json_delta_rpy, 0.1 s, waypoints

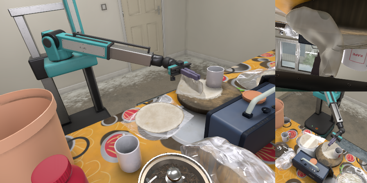R 795 551 867, 100 -8 0, 8 100 0, 4. Camera 1330 -21 1246, -79 35 -50, 47 87 -12

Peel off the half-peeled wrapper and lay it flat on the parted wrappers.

{"arm": {"position": {"x": 2.1, "y": -6.8, "z": 5.0}, "rotation": {"roll": 0.1, "pitch": 0.7, "yaw": 0.1}, "grip": 0.00}}
